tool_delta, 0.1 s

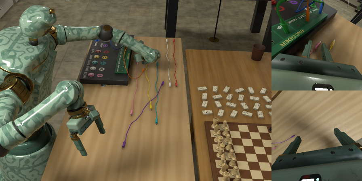R -146 847 817, 31 94 -15, -45 1 -89, 110. L 23 1052 1731, -37 51 78, 90 0 43, 31. Base. Camera 1840, 0 60 80, 100 -1 0

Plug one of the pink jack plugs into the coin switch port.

R500500500 L497501505500501500500 B500500500
